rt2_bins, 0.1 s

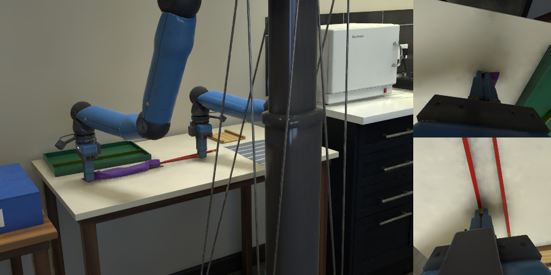R 424 -124 20, 0 0 -100, 97 -23 0, 6. L 513 304 17, 0 0 -100, 98 -21 0, 6. Base. Camera -956 1025 568, 73 -63 -26, -66 -75 -4

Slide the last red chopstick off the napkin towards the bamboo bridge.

0 126 119 128 128 128 128 255 128 128 128 128 128 128 242 128 128 128
